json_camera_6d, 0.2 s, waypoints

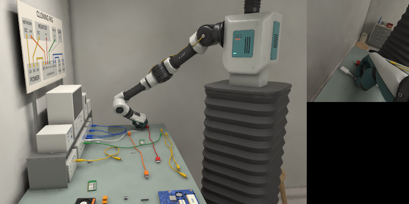R -72 159 1514, 10 82 57, 98 -17 8, 0, tips 17 41 107, 19 51 108, 6 45 63, -10 43 56, -22 42 51. Base. Camera 470, 0 -98 -21
{"arm": {"position": [-0.072, 0.159, 1.514], "rotation": [-0.165, -0.552, 0.818, 0.981, -0.175, 0.080], "gripper": 0.000, "thumb": [0.017, 0.041, 0.107], "index": [0.019, 0.051, 0.108], "middle": [0.006, 0.045, 0.063], "ring": [-0.010, 0.043, 0.056], "little": [-0.022, 0.042, 0.051]}, "base": [0.000, 0.000, 0.000]}

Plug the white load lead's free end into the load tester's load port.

{"arm": {"position": [-0.069, 0.159, 1.515], "rotation": [-0.166, -0.550, 0.818, 0.981, -0.176, 0.080], "gripper": 0.000, "thumb": [0.019, 0.054, 0.099], "index": [0.022, 0.039, 0.100], "middle": [0.006, 0.045, 0.063], "ring": [-0.010, 0.043, 0.056], "little": [-0.021, 0.042, 0.051]}, "base": [0.000, 0.000, 0.000]}
